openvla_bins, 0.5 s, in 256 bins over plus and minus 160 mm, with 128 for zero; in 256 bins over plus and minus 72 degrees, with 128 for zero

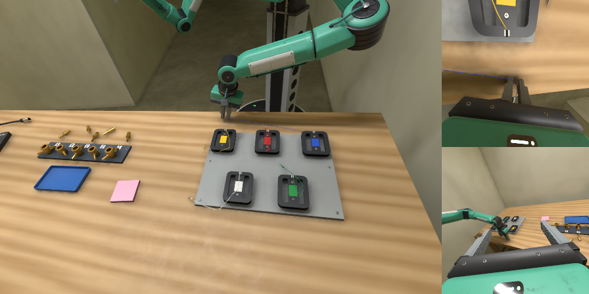R -337 -576 828, 37 76 -54, -90 43 -2, 110. L 18 -122 875, -5 61 79, -95 -28 16, 11. Camera 586, -13 -66 -74

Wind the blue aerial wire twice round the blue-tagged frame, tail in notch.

128 128 128 128 128 128 255 118 126 132 128 127 127 26
